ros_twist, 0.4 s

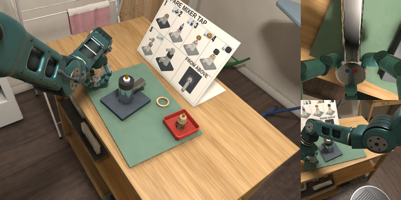R 518 255 60, 0 0 -100, -37 -93 0, 35, tips 0 -25 152, 23 13 152, -23 13 152. Base. Camera 24 -325 778, 57 36 -73, 62 -78 9

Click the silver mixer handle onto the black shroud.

twist: {linear: {x: 0.025, y: -0.115, z: 0.198}, angular: {x: 0.01, y: -0.01, z: -0.28}}
gripper: {position: 0.020}
thumb: {thumb_x: 0.000, thumb_y: 0.000, thumb_z: 0.000}
index: {index_x: 0.000, index_y: 0.000, index_z: 0.000}
middle: {middle_x: 0.000, middle_y: 0.000, middle_z: 0.000}
cmd_vel: {linear: {x: 0.000, y: 0.000}, angular: {z: 0.000}}
